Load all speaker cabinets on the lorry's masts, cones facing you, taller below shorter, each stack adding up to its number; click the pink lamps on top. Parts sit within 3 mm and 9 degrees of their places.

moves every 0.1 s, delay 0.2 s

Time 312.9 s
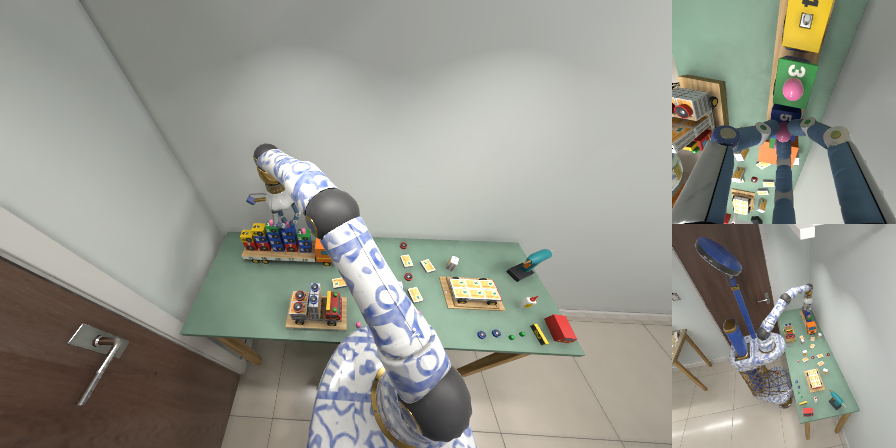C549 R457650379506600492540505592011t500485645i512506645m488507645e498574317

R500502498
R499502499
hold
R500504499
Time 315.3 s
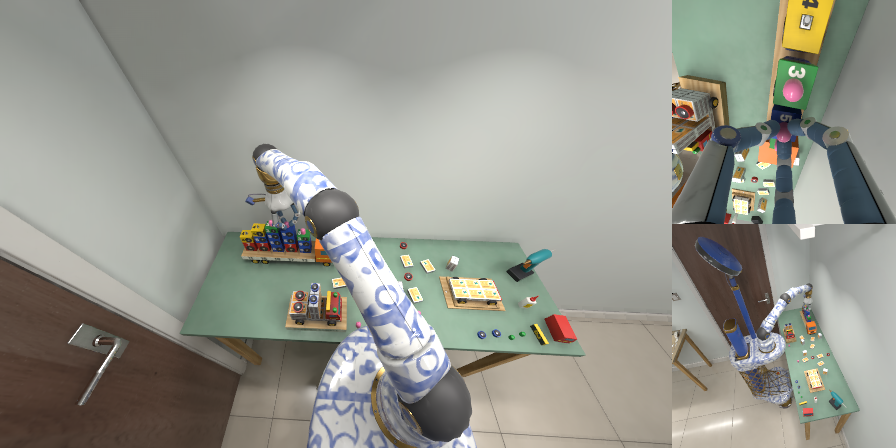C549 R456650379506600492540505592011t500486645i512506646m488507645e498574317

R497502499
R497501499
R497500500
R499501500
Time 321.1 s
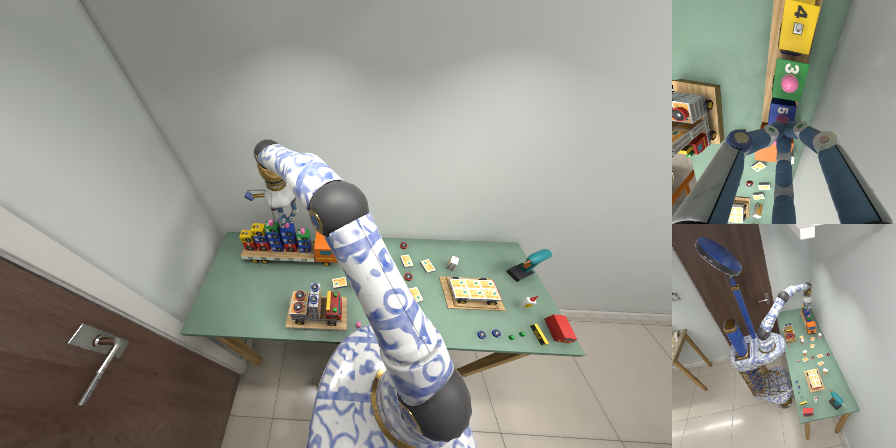C549 R456645379500600500540500592000t500493647i506504648m493504648e501567313

R500500500t500506497i492495495m508495495
R500499501500500500500t500507497i491493494m509494495
Ri490493493m510494494
Ri491494494
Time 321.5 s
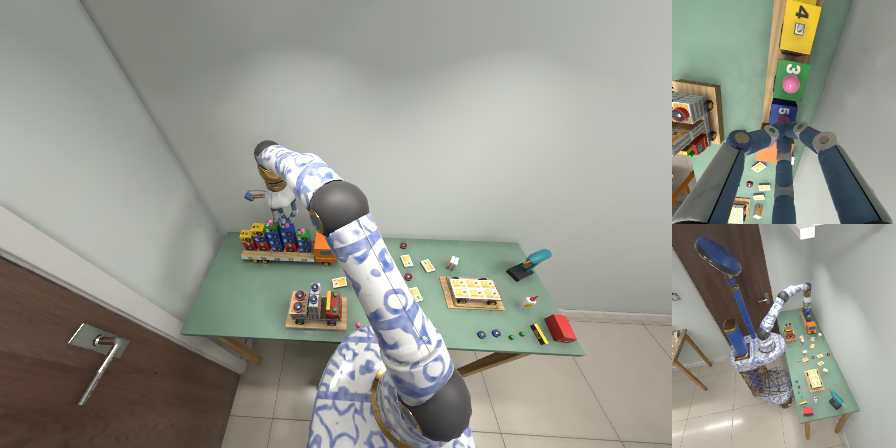C549 R456645379500600500540500592000t500494647i506504648m493504648e501567313

Rt500508496i490493494
Rt500509495i489493493m511494493
Rt500510495i488492492m512493492
R500503499t500505498i494496497m506497497
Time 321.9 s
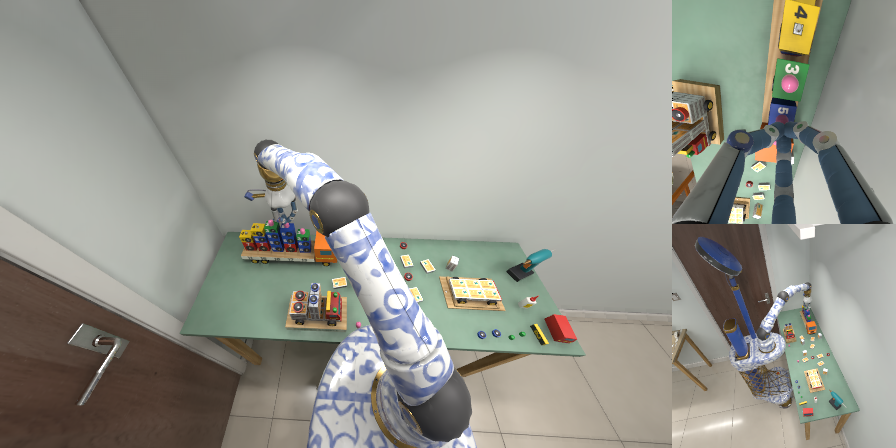C549 R456645379500600500540500592000t500494647i505504648m493504647e501567313

R501505499t500504498
R501507500
R500509501t500506497i491494494m509494495
R500511501
R501512501t500506497i491493494
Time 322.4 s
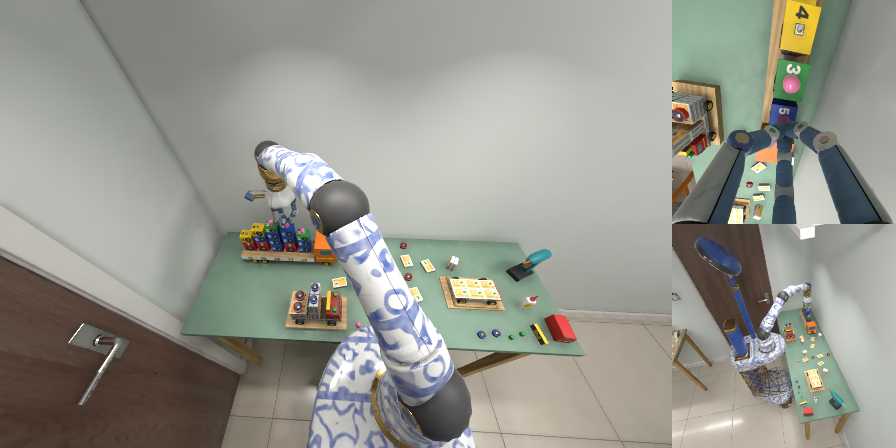C549 R456645379500600500540500592000t500494647i506505648m493505648e501566313

R501514501
R501514501
hold
hold
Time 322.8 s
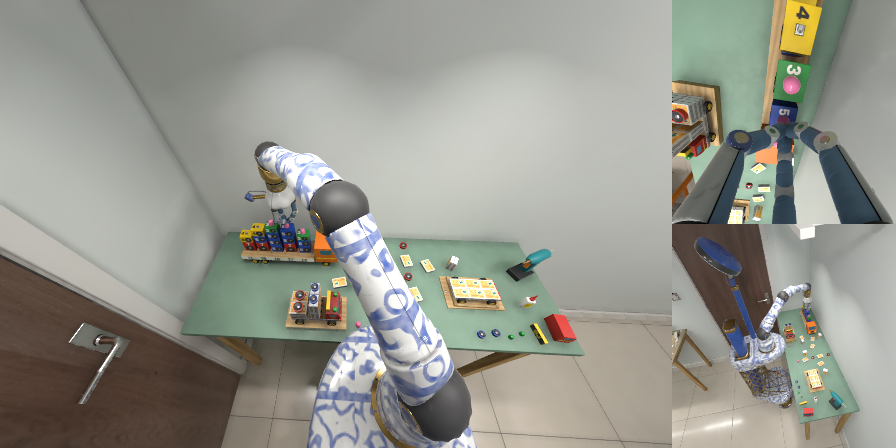C549 R456646380499600501540500592000t500495646i506505648m493505648e500567314

R501510501
R501506501
R501501501
R501496501
R501492500
R500490500t500508496i490493494m510494494
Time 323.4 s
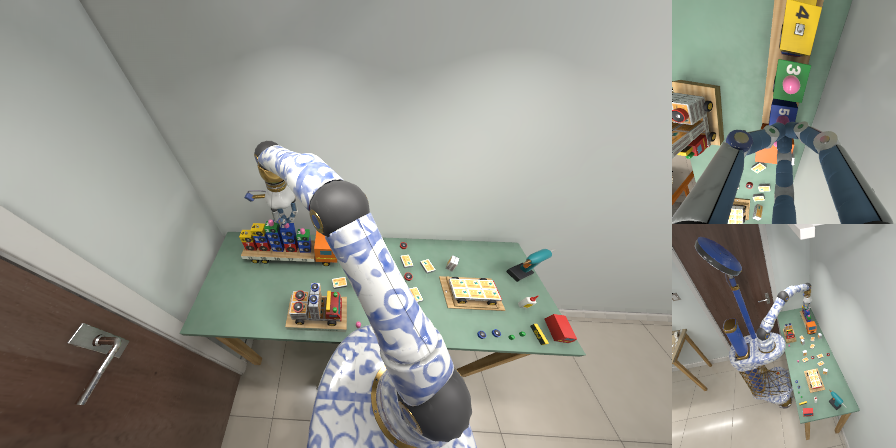C549 R456645379500600500540500592000t500494646i506504648m493504648e501567313

Rt500509496i489493493m511494493
R500498500t500510495i487492492m512493492
Rt500511495m513493492
hold
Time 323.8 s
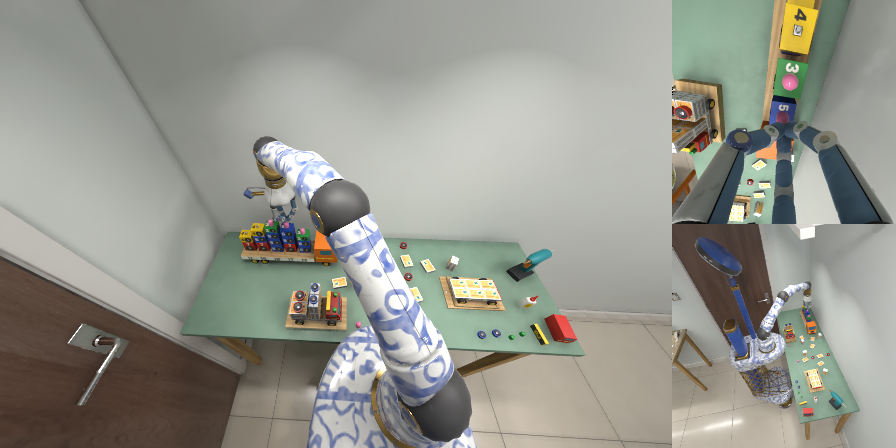C549 R456642379500600500540500592000t500494647i506504648m494504647e501566312

R500499500
R500496500t500508496i489493493m510494494
R500492500t500504498i494496497m505497497
R500493500
R501497499t500504498
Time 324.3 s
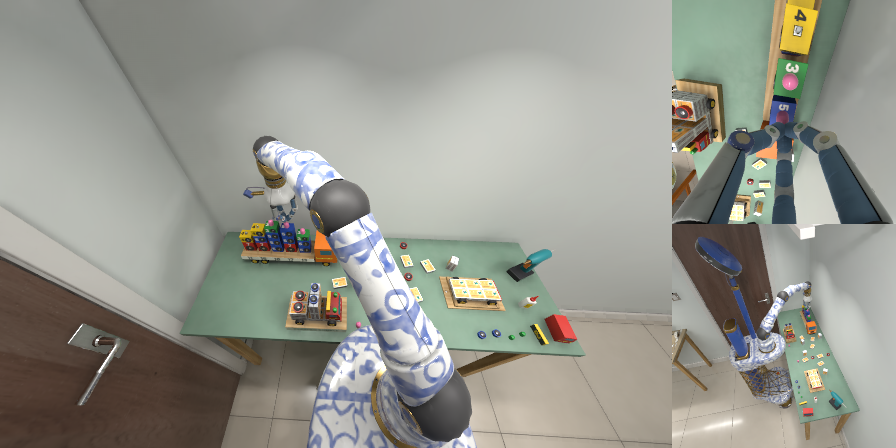C549 R457642379500600500540500592000t500494647i506504648m494504647e501566312

R508499497500499500500i494496496
R518500495t500504497
R535500490500498500500t500499498i499499497m501499497
R551500485500497500500t500489499i508504499m493504499
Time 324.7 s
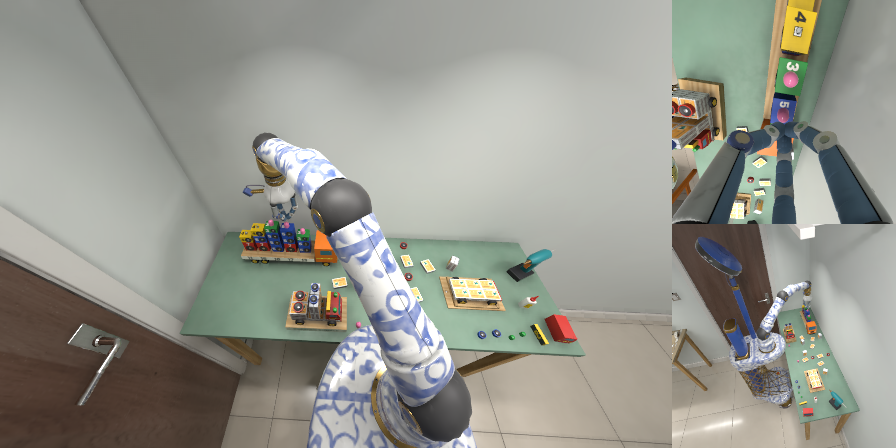C549 R458640379500600500539500592000t500494647i506505648m493504648e502564311

R561499481500496500500t500483500i515508500m487508500
R564499480500496500500t500484501i514508501m487508501
R565499481500497500500t500491500i510506500
R566499480499497499500t500497500i504502500
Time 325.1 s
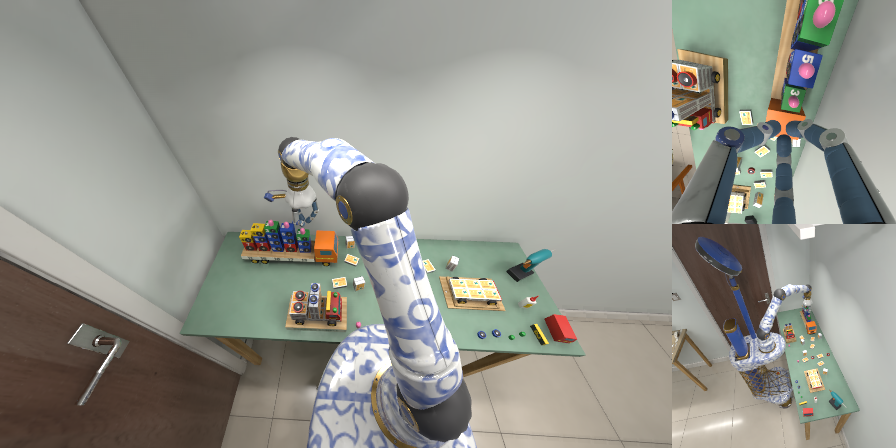C549 R477640373500600501535499594014t500484646i512507646m488507646e513552304

R566500480499496499500
R566500481499496499500t500501500
R567500481499497499500
R566499480499497499500
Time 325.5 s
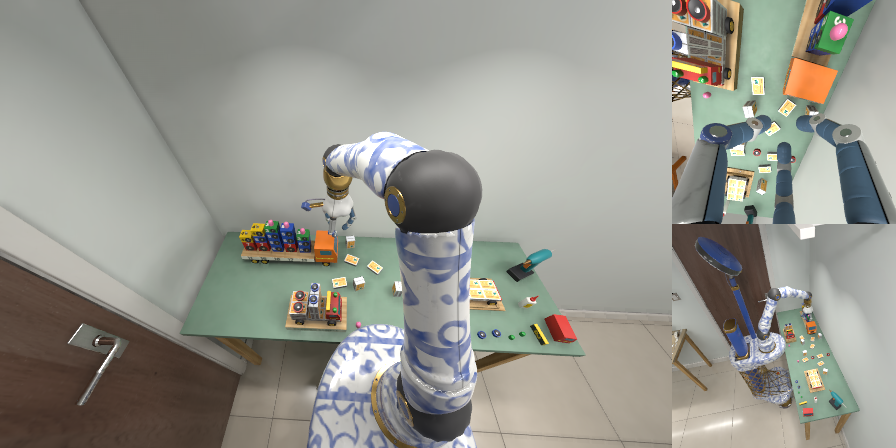C549 R504640364499600501530499595033t500475647i521513647m479512647e526542293

R566499480499496499500
R566500481500496499500
R567500481499496499500
R567500480499497499500
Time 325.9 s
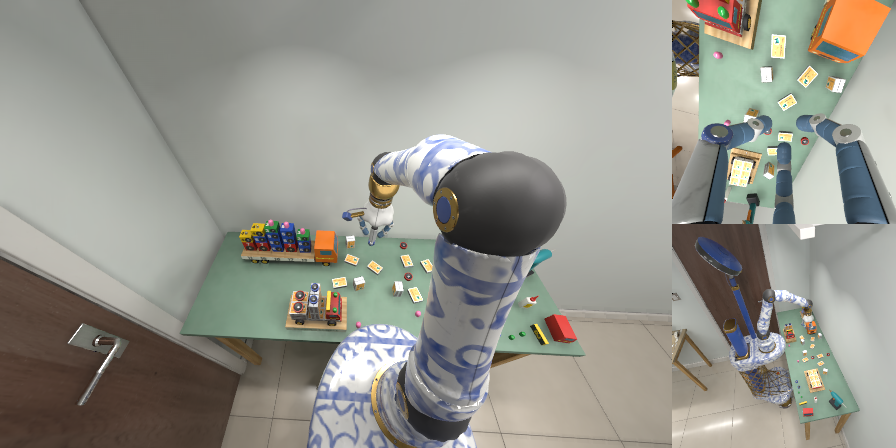C549 R532640355499600501525499597033t500476647i521513647m479513647e536537284

R567500480499497499500
R566499481500496499500
R566500481500496499500
R567503481500496499500
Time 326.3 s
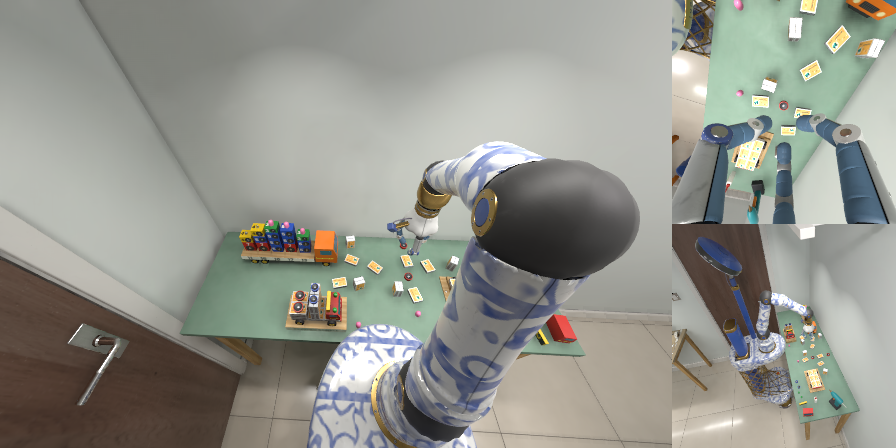C549 R560640347499600500520500598033t500476647i521513647m479513647e542535279

R566512481499497499500
R567524481499497499500
R566538481499496499500
R566550480500496499500
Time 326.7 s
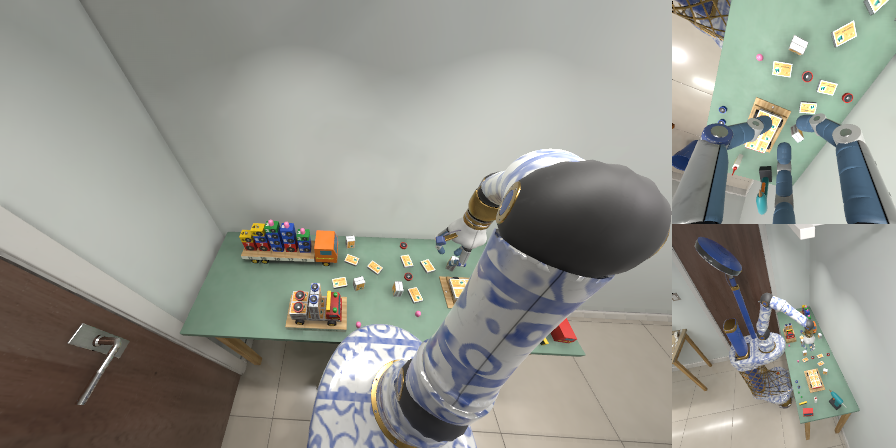C549 R588642338499600501514500599033t500476647i521513647m479513647e549537281

R567557480500497499500
R567559481500497499500
R561555483500497498500
R552547484501497498500
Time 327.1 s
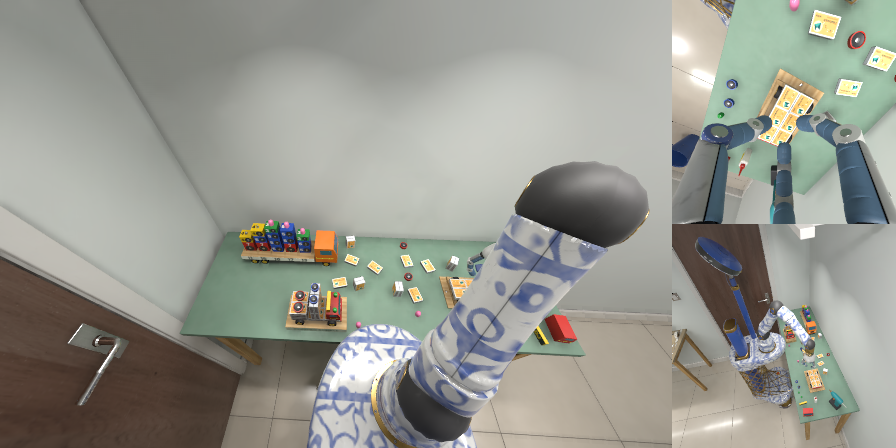C549 R615661329498600500509500600033t500476647i521513647m479513647e566546293

R535532490501498499500
R519518495
R507507499
hold
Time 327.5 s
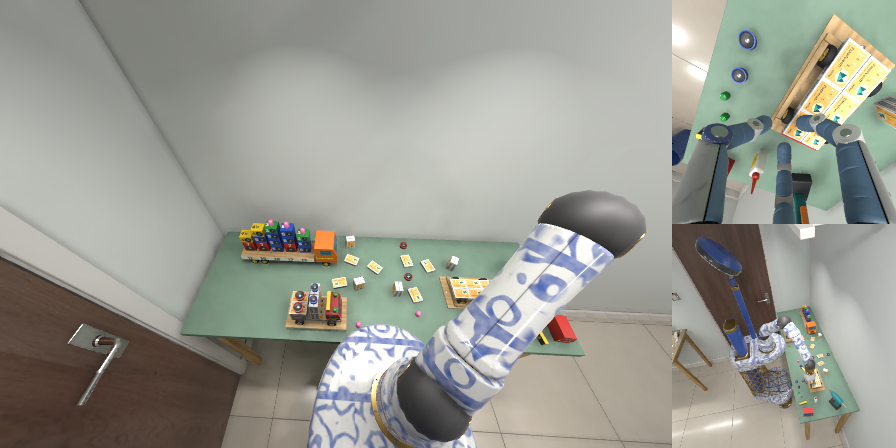C549 R637681322498600500505500600033t500476647i521513647m479513647e585560298

hold
hold
B500502500
B499507500
B498515500
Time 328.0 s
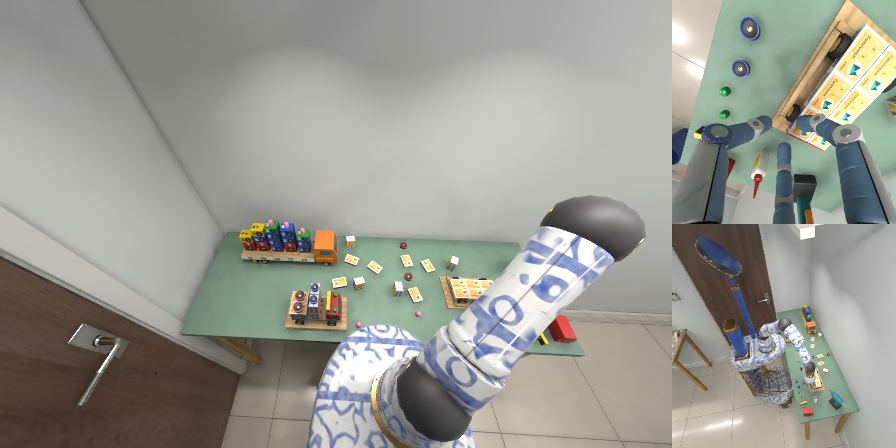C549 R639682322499600500505500600033t500476647i521513647m479513647e587562298

B496523500
B495531499
B494538499
B494543499
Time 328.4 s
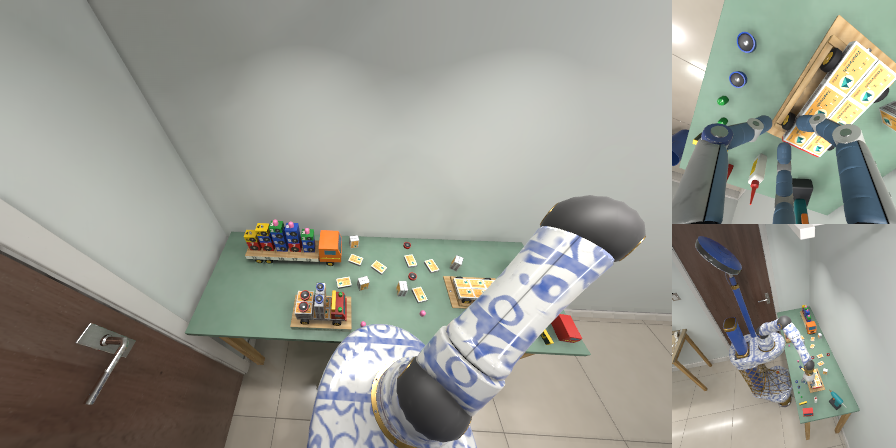C549 R638683322499600500505500600033t500476647i521513647m479513647e587562298

B493547500
R500500500 B492551499
B492553499
B492553499
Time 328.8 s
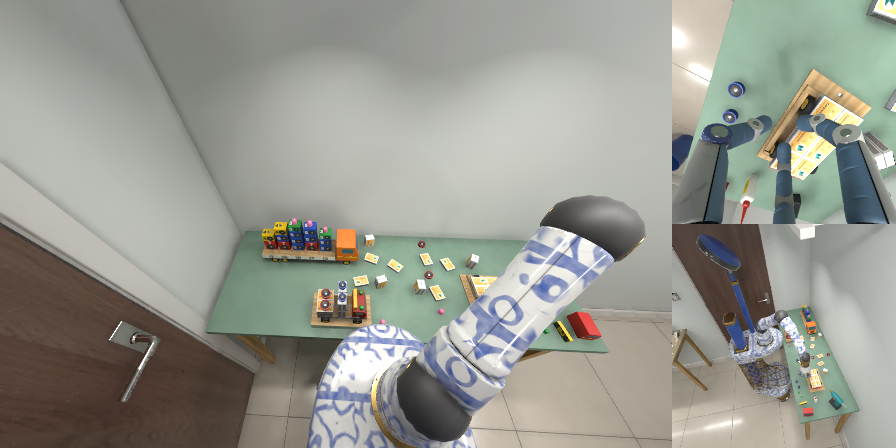C549 R638683322499600500505500600033t500476647i521513647m479513647e587562298

B493551499
B493548499
B493544499
B494539500
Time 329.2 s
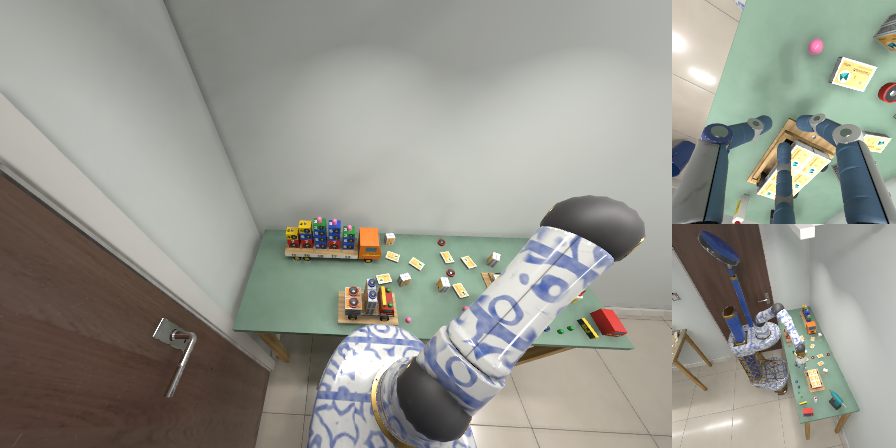C549 R639682322499600500505500600033t500476647i521513647m479513647e587562298

B495533500
B496526500
B497518499
B499509500
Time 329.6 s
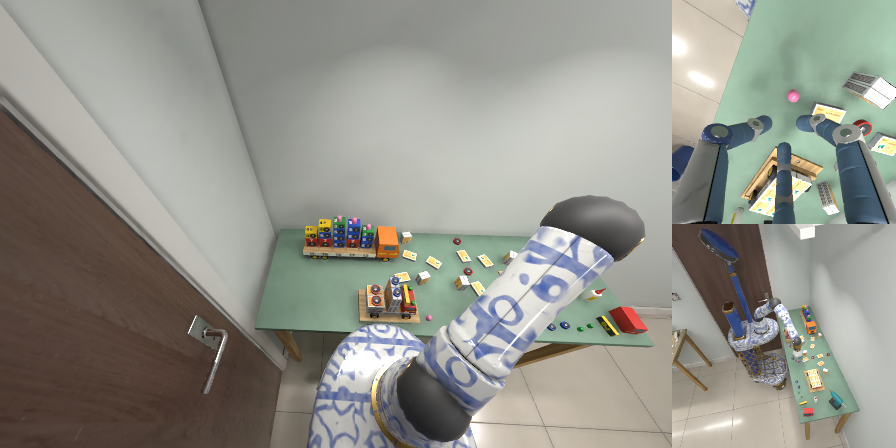C549 R639682322500600500505500600033t500476647i521513647m479513647e587562298

hold
hold
hold
hold
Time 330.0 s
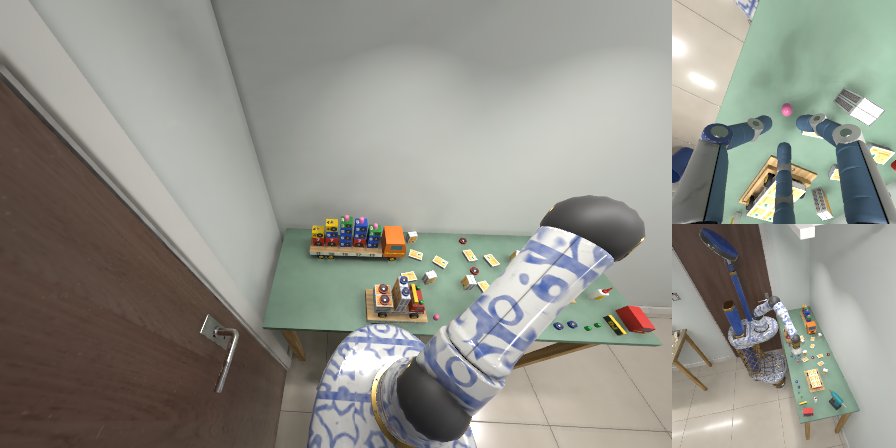C549 R639682322499600500505500600033t500476647i521513647m479513647e587562298

hold
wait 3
R500501500
R499504501
R498511502
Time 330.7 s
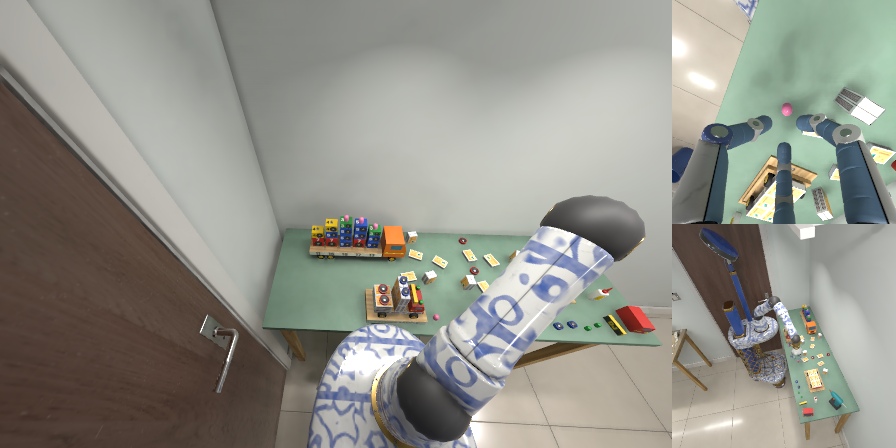C549 R639683322499600500505500600033t500476647i521513647m479513647e587562298

R497517502
R497522501500500499500
R498524501
R499523501
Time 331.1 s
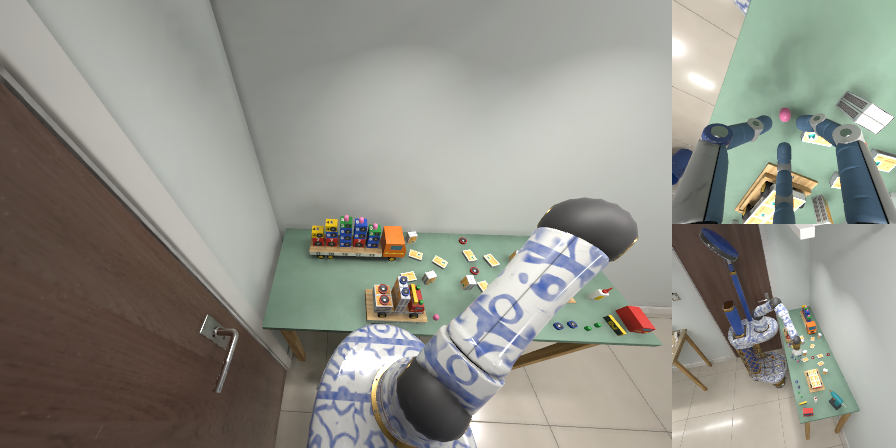C549 R638688323499600500505500600033t500476647i521513647m479513647e588564299

R500520500t500503500i497498500m503498500
R500513500t500505500i495497500m505497500
R500507500t500505500m505497500
Rt500505500i495497499m505497499
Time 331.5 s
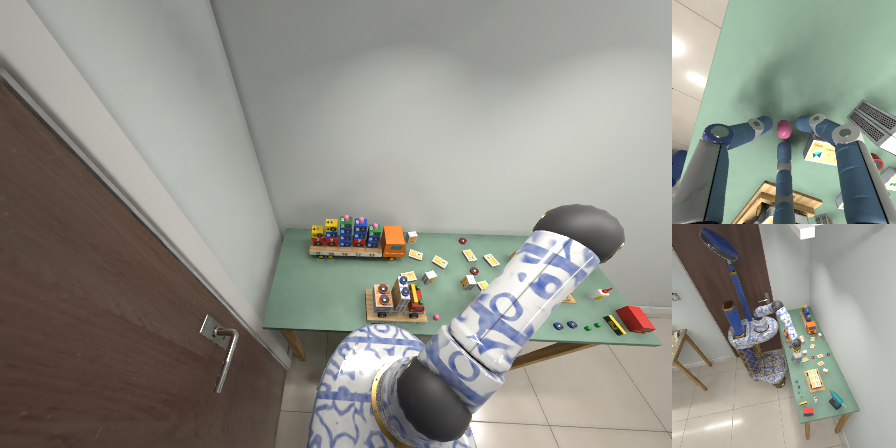C549 R637697323500600500505500600030t500478647i520512647m480512647e592570302

Rt500501500i497498499m503498499
Rt500505497i492495496m508495496
Rt500511495i486492492m515491492
Rt500515493i481489489m519489489
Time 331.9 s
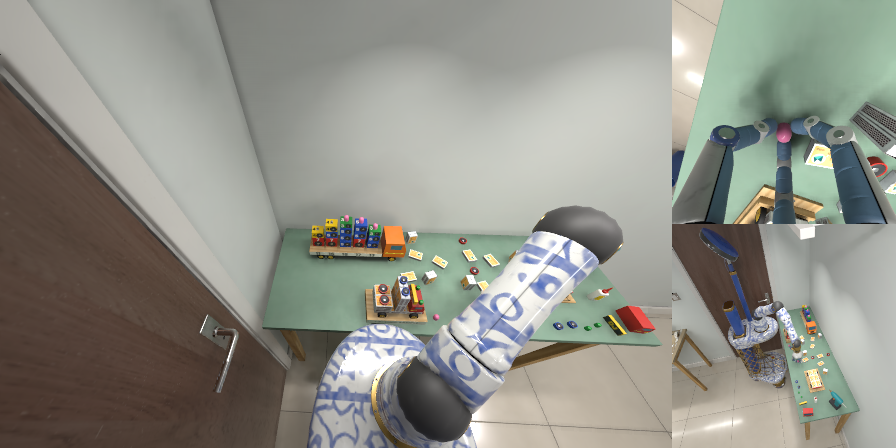C549 R637698323500600500505500600018t500482646i515509646m485509646e592571302

Ri483491490
hold
hold
R500496500
R499490500
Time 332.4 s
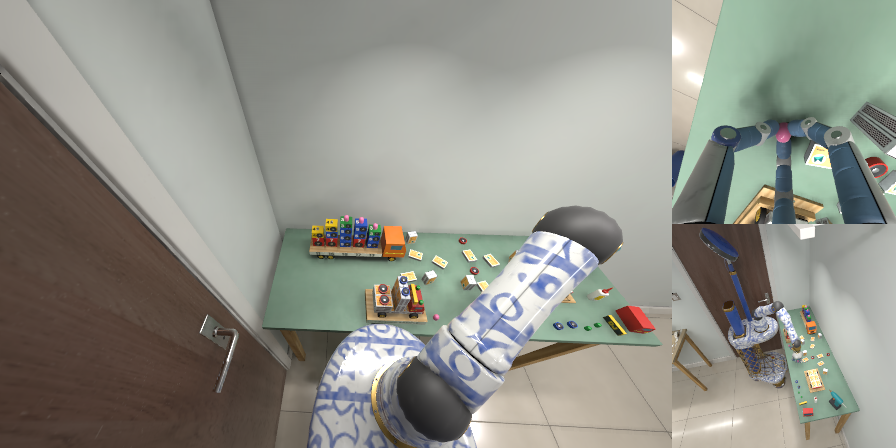C549 R637698323500600500505500600012t500485645i512507645m489506645e592571302

R496476501500499500500
R490462504
R475451511500497500500
R459445518500496501500
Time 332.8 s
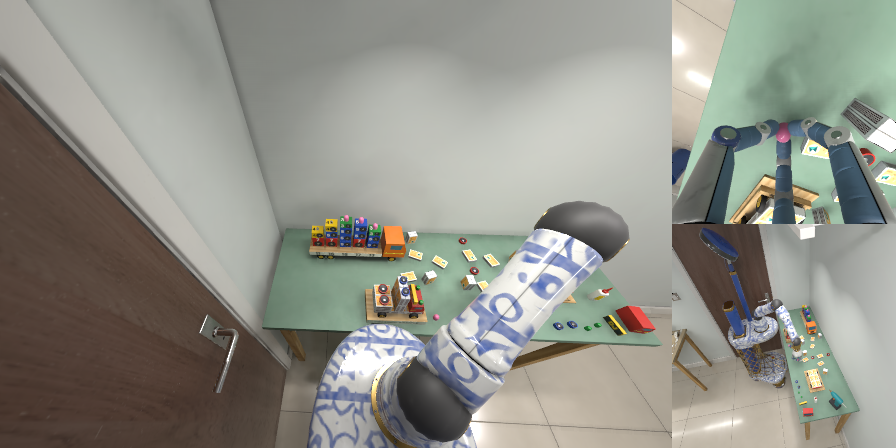C549 R636691323500600500504500600012t500485645i512507645m489506645e590567301

R447442524499495501500
R441441527499494501500
R437440528500493501500
R436441528500493501500
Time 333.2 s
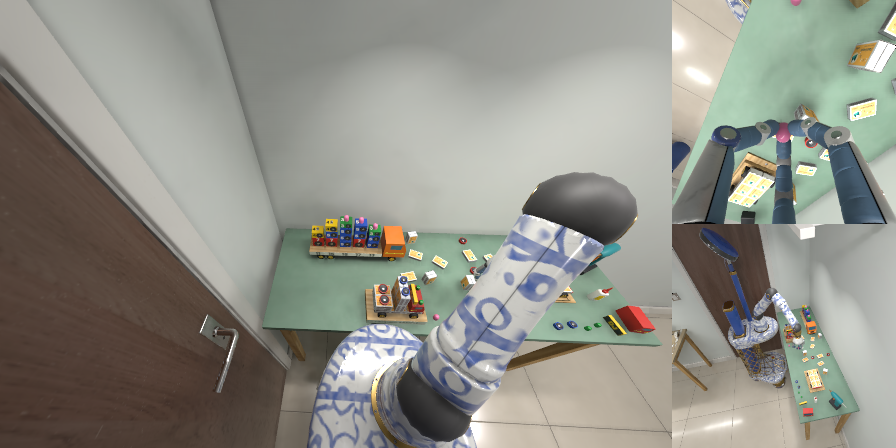C549 R619668332501600500498500600012t500485645i512507645m489506645e573551297

R436444528499493501500
R437451528499493501500
R436464529500493501500
R436478528500493501500
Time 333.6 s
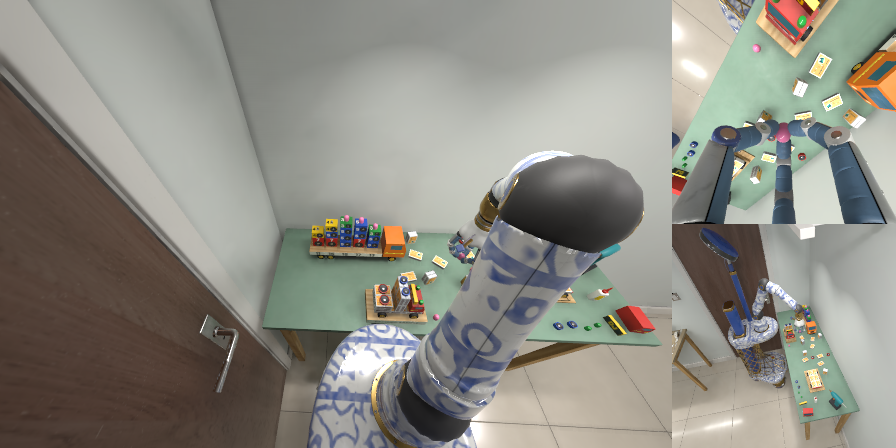C549 R592644343501600500488500599012t500485645i512507645m489506645e554540287

R437490528499493501500
R437497529500494501500
R437500528500494501500
R436500528500493501500
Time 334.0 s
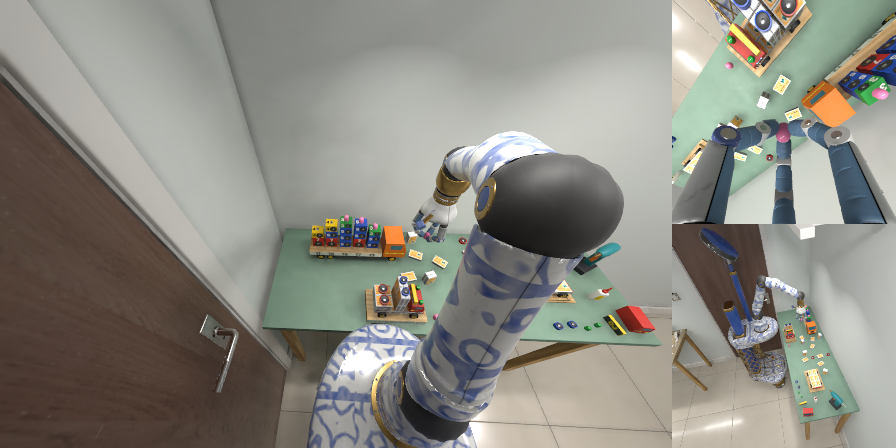C549 R566636355501600500478500598012t500485645i512507645m489507645e545537284

R437500528500493501500
R437500528501493501500
R437500528501493501500
R438500527500493501500
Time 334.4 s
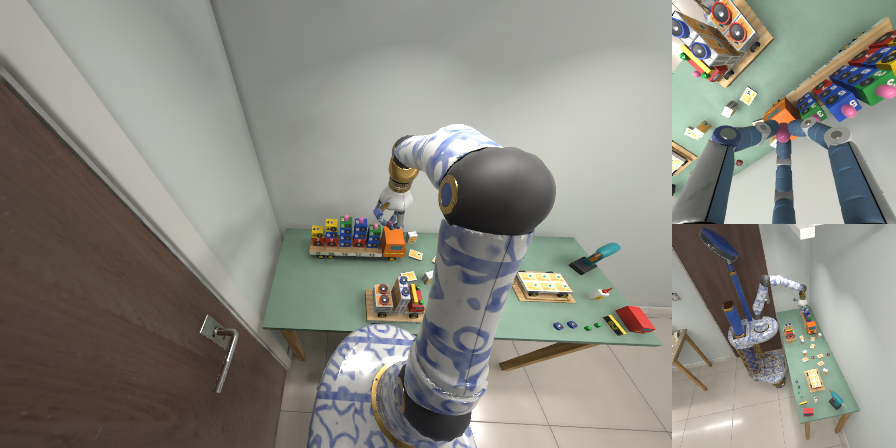C549 R539635367501600499469501595012t500485645i512507645m489507645e539540292

R438500527500494501500
R440501527501494501500
R448501523501494500500
R458503518501495500500
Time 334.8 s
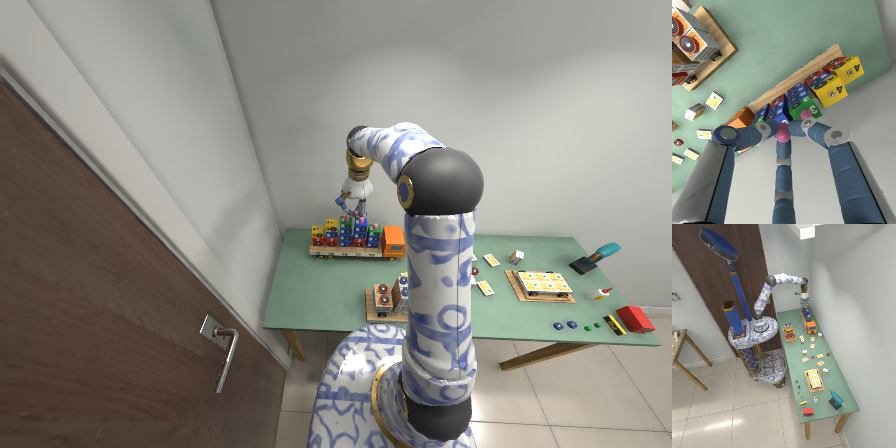C549 R513635379500600499460501592012t500485645i512507645m489507645e531547303

R475512511
R489520506
R497520502
R500515500
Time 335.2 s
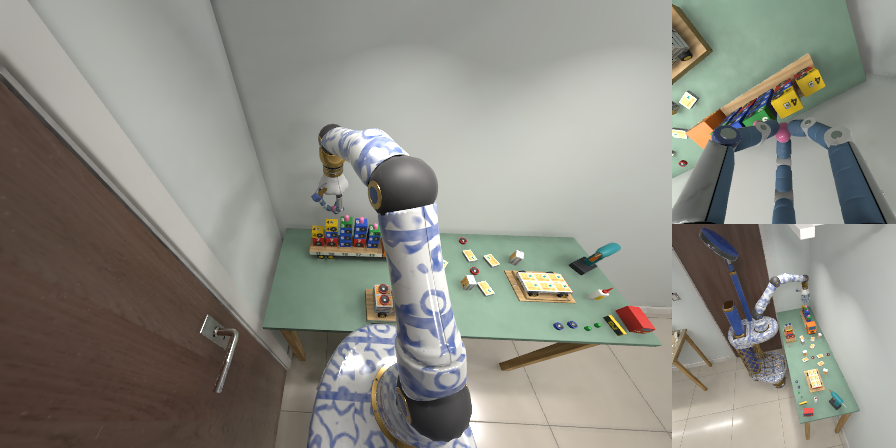C549 R498639386501600500455501589012t500485645i512507645m489507645e523555311

R500507500
R501502500
hold
hold
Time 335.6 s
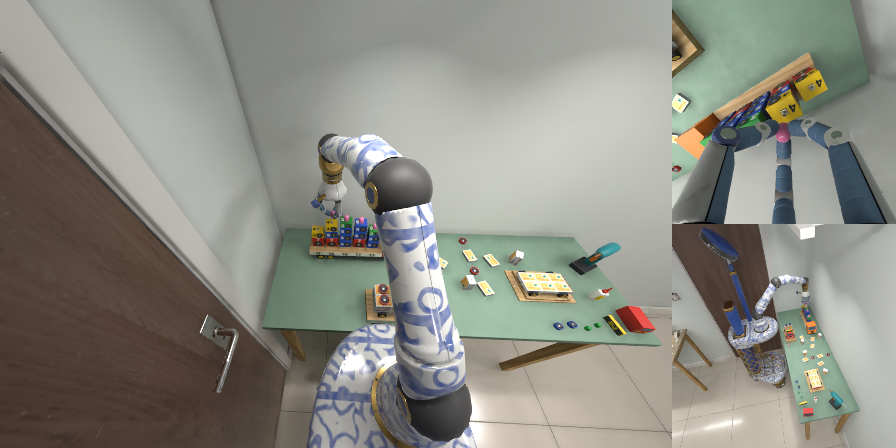C549 R497644386500600500455500589012t500485645i512507645m489507645e523556313

hold
R500501500
R500502500
R499504499
R499504498500499500500
R498504498
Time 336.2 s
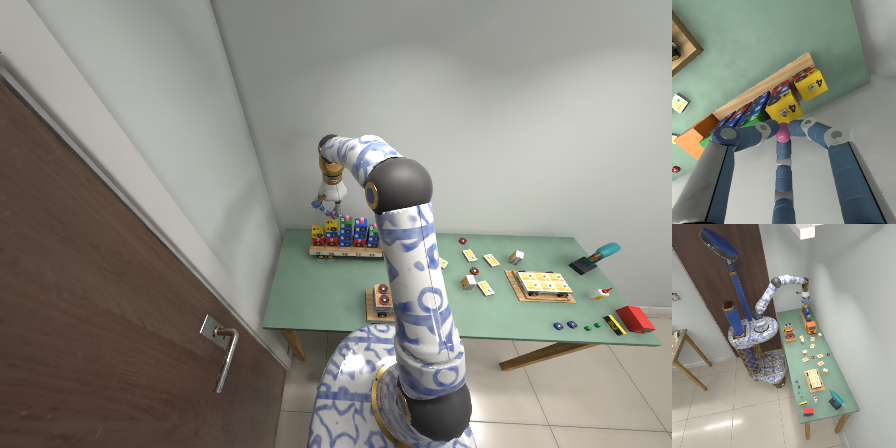C549 R497645386500600500455500589012t500485645i512507645m489507645e523557313

R498504498
R498504498
R498504499
R499504499
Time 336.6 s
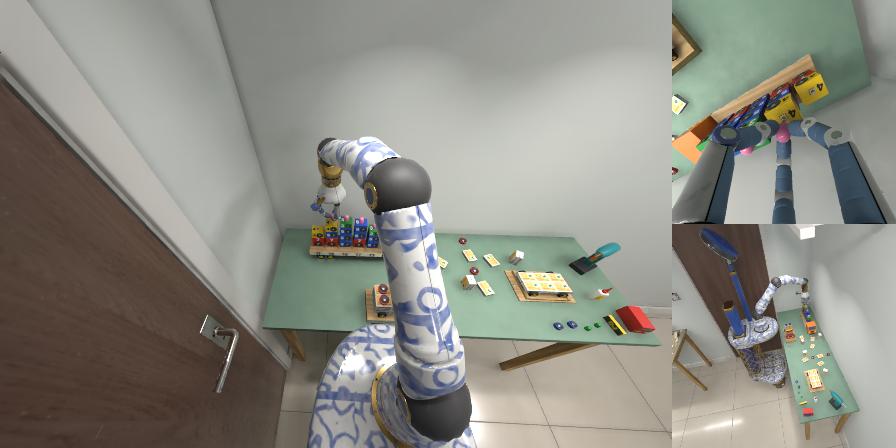C549 R496647385500600500454500589012t500485645i512507645m489507645e522557313

R499505499500499501500
R500505499
R501504500500500500500
R500504500
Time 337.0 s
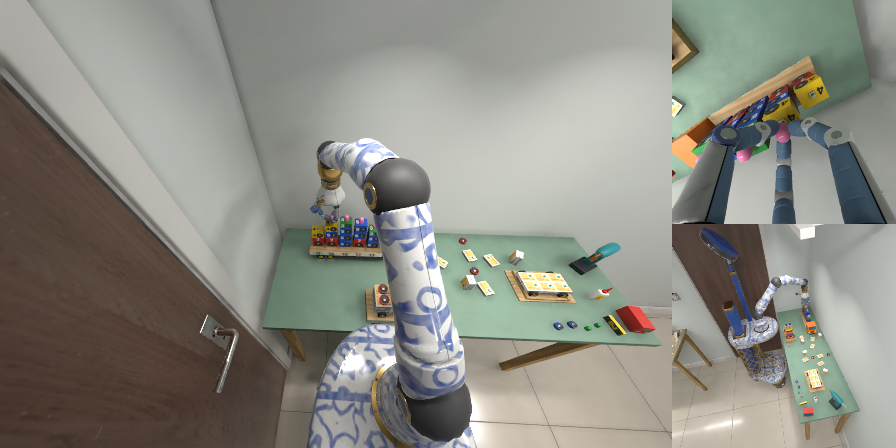C549 R496649385500600500453500588012t500485645i512507645m489507645e522557314

R500504500
R500504500
R500504500
R500503500t500513493i484491491m517491490
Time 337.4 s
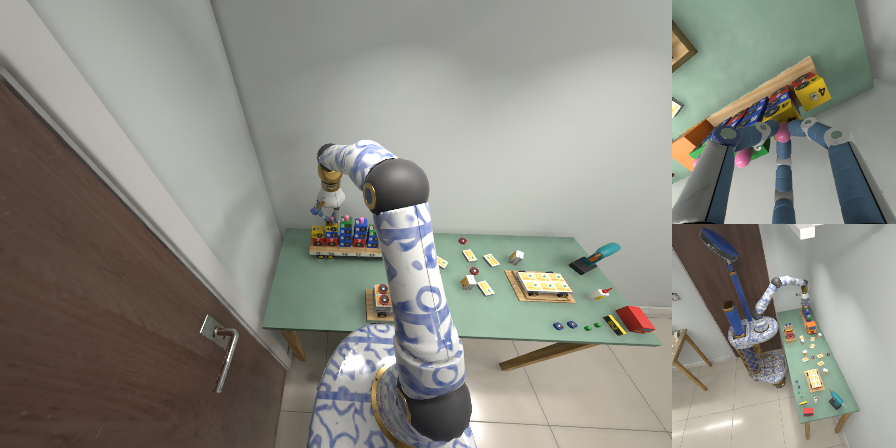C549 R496651385500600500454500589012t500485645i512507645m489506645e522557314

hold
hold
R500499500t500510495i488493493m513493492
Rt500503499i496497498m505498498
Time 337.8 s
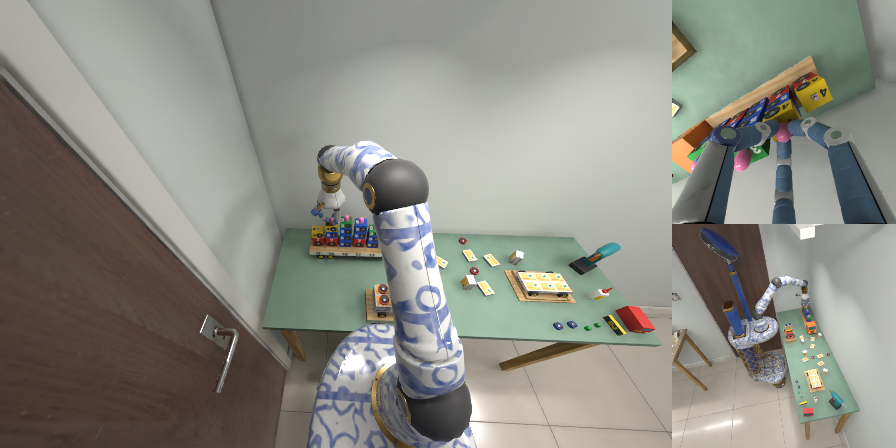C549 R496652385500600500454500589012t500485645i512507645m489507645e522558314

Rt500499500i501500500m499500500
R500499500t500499500i501501500
Rt500499500i501501500m499501500
Rt500498500i501501500m499501500
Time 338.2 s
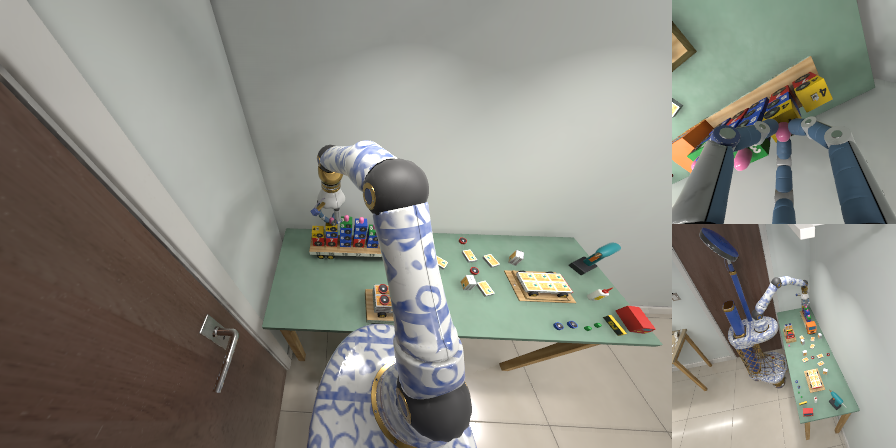C549 R496652385500600500454500589014t500484646i513507645m488507646e522558314

Rt500499499
hold
Rt500499500i502501500m497501500
Rt500498501i502502500m497502500
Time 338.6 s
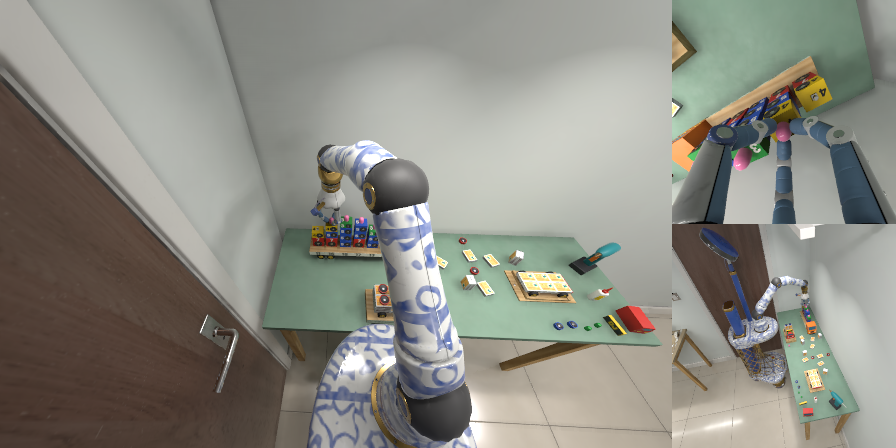C549 R496651385500600500454500589018t500482645i515508646m486508646e522558314

R500498500i502502501m497502501
R500496500t500498501i502502501m498501501
R500490500
R500486500t500501500i499499500m502499500
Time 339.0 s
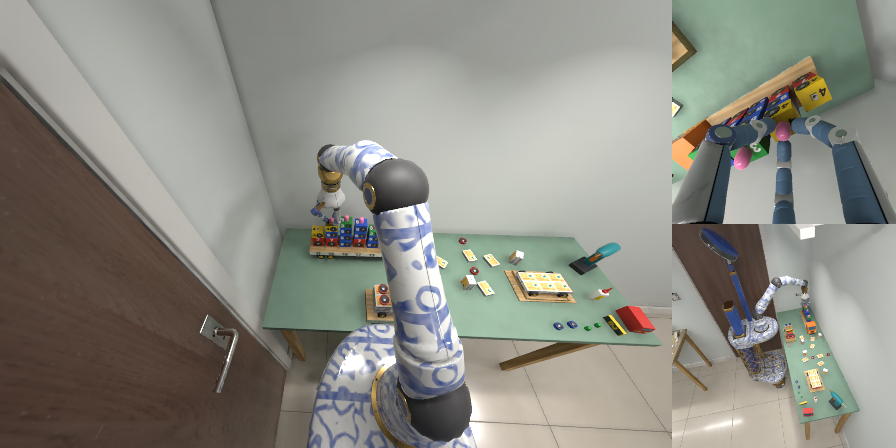C549 R496651385500600500454500589023t500480646i517510646m483510646e522558314

R500488500t500504500i496498500m504498500
R500492499
Rt500504500i496498500m504498500
Rt500504500i496498500m504498500
